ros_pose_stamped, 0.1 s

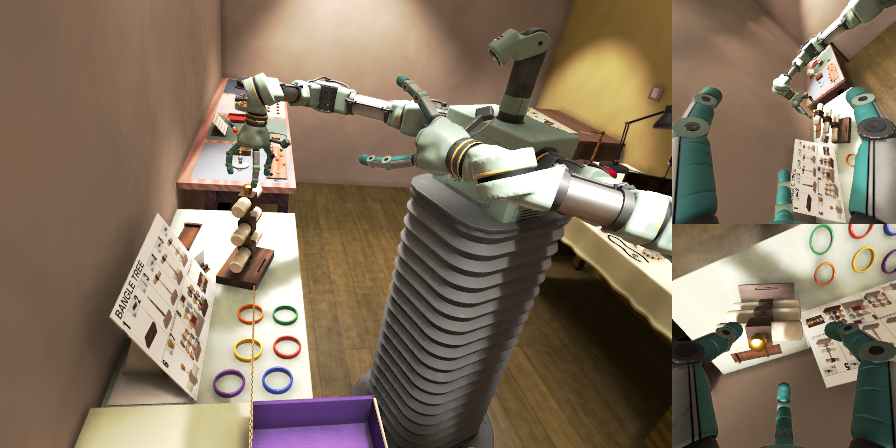R 547 -392 370, 8 1 -100, 93 36 8, 102, tips 0 -60 147, 51 29 147, -51 29 147. L 445 120 668, 1 -100 -7, -92 2 -40, 142, tips 0 82 147, 71 -41 147, -71 -41 147. Base. Camera 913 712 890, -45 -74 -49, -88 46 11
right_pose: {position: {x: 0.5467, y: -0.3921, z: 0.3702}, orientation: {x: 0.567, y: 0.823, z: 0.026, w: 0.033}}
right_gripper: {position: 0.1024}
right_thumb: {thumb_x: 0.0000, thumb_y: -0.0596, thumb_z: 0.1467}
right_index: {index_x: 0.0511, index_y: 0.0295, index_z: 0.1470}
right_middle: {middle_x: -0.0511, middle_y: 0.0295, middle_z: 0.1467}
left_pose: {position: {x: 0.4454, y: 0.1195, z: 0.6684}, orientation: {x: 0.405, y: -0.609, z: 0.573, w: 0.371}}
left_gripper: {position: 0.1421}
left_thumb: {thumb_x: 0.0000, thumb_y: 0.0820, thumb_z: 0.1466}
left_index: {index_x: 0.0711, index_y: -0.0411, index_z: 0.1465}
left_middle: {middle_x: -0.0711, middle_y: -0.0410, middle_z: 0.1465}
base: {forward: 0.0000, left: 0.0000, turn_left: 0.000}

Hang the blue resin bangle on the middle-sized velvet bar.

right_pose: {position: {x: 0.5519, y: -0.3606, z: 0.3607}, orientation: {x: 0.442, y: 0.895, z: 0.036, w: 0.050}}
right_gripper: {position: 0.1042}
right_thumb: {thumb_x: 0.0000, thumb_y: -0.0603, thumb_z: 0.1466}
right_index: {index_x: 0.0520, index_y: 0.0302, index_z: 0.1468}
right_middle: {middle_x: -0.0520, middle_y: 0.0301, middle_z: 0.1465}
left_pose: {position: {x: 0.4453, y: 0.1195, z: 0.6685}, orientation: {x: 0.405, y: -0.609, z: 0.572, w: 0.370}}
base: {forward: -0.0001, left: 0.0001, turn_left: 0.000}
